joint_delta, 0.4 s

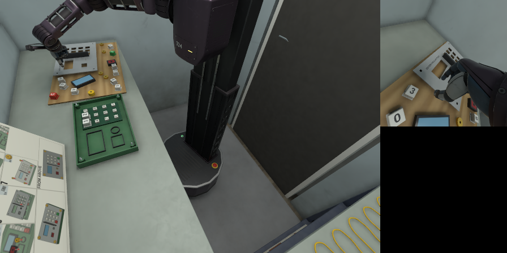R joints 86 64 -115 65 66 -80 121, 444 -557 952, 0 0 -100, -34 -94 0, 17, tips 13 19 104, 13 60 105, 6 36 62, -8 33 55, -18 32 50. Torso joints 755. Base. Camera 585 473 1501, -48 -42 -77, -72 69 7

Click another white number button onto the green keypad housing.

R503502500508497496505499t500501500i500499500m500500500l500500500 B498470549
